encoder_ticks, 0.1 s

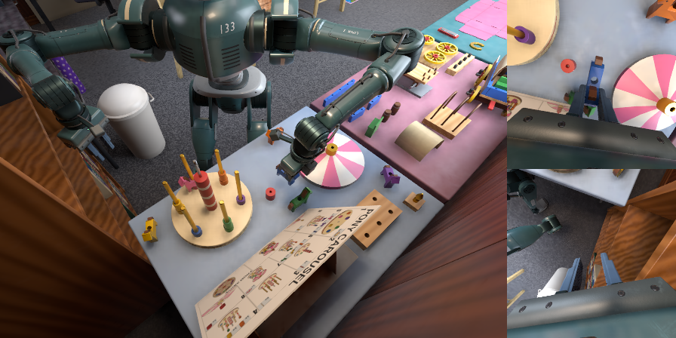R joints 98 65 -90 116 -83 95 -23, 397 -281 181, -1 1 -100, 96 -26 -1, 35. L joints 108 61 -119 113 102 -74 95, 391 262 101, -10 -11 -99, -74 68 0, 22. Torso joints 326. Base. Camera 813 202 750, -55 -7 -83, -8 100 -3
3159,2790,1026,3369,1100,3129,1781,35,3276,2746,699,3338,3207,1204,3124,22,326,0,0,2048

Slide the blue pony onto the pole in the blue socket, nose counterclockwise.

3159,2790,1026,3369,1100,3129,1781,35,3304,2680,747,3252,3275,1147,3141,0,326,0,0,2048
